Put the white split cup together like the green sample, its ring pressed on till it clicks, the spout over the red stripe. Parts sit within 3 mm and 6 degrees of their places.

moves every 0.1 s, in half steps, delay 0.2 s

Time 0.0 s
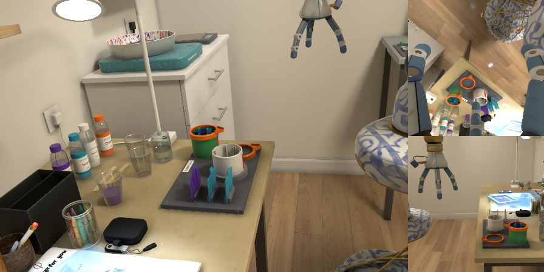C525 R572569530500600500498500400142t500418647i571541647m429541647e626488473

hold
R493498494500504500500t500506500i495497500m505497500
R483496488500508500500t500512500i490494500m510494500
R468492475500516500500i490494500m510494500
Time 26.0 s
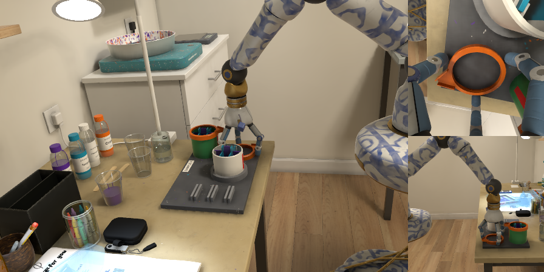C525 R509637510500600500412500547095t500444646i549528647m452528646e558520477

Ri496498500m504497500
Rt500499500i499500500m501500500
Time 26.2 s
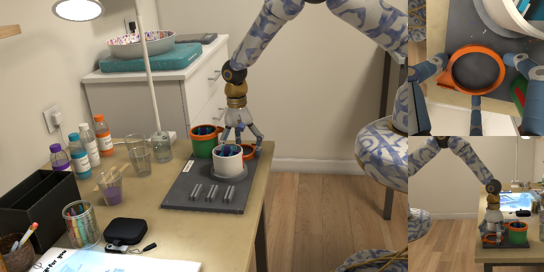C525 R509637510500600500412500547092t500444646i547527647m454526646e558520477

Rt500505500i491495499m509495499
Rt500513499i482490497m518490497
Rt500520498i475486495m525486495
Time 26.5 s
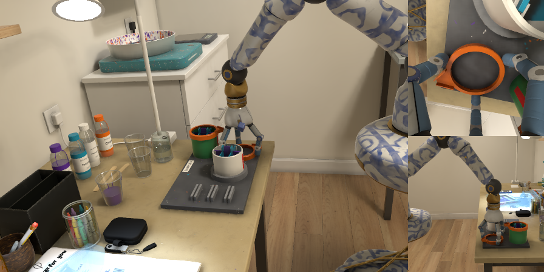C525 R509637510500600500412500547091t500445646i546526647m455526647e558520477

R500498500t500525496i470483492m530483492
R504486500t500540489i453473479m547474478
R508470498500502500500t500550482i443467466m556468465
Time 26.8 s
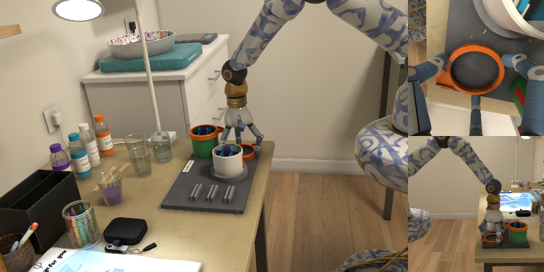C525 R509637510500600500412500547087t500446646i545525646m457525646e558520477

R509444496500508500500t500550481i443467465
R505424491500514500500i443466465m555467465
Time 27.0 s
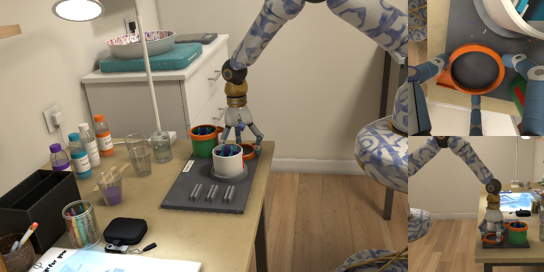C525 R509635510500600500412500547085t500448646i544526646m458525646e559518476

R494416472500520500500t500549482
R479420450500526500500
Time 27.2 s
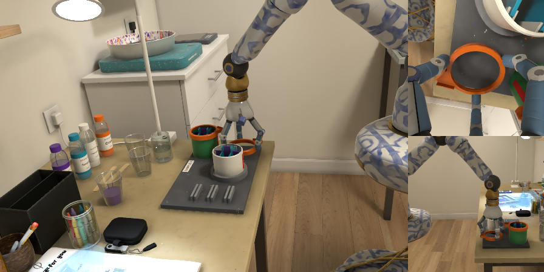C525 R510628509500600500414500551085t500449646i544526646m458525646e563513474

R468444433499530498500
R464470424499530498500e498504448
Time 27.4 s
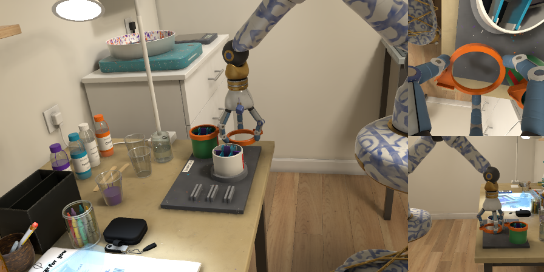C525 R509619505499600500419500558084t500449646i544526646m458525646e567510470

R463490422500530500500
R464500424500528500500
